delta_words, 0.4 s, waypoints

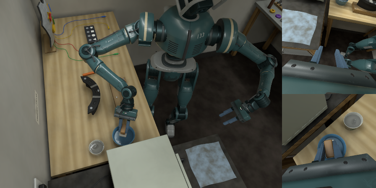R -30 1041 497, -11 79 -60, -97 3 23, 24. L 510 1013 564, -69 70 -15, -21 1 98, 40. Base. Camera 1139, 5 82 57, 100 -6 0

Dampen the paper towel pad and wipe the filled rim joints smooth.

R right 1 down 1 tipaway 0 close 24 L tipaway 0
